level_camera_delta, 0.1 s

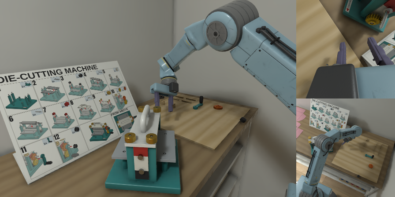R 75 246 606, -5 79 -61, -87 -33 -37, 49. Base. Camera 336, -1 32 95, 100 3 0

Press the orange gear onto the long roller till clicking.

R521491511508476517500 B500500500
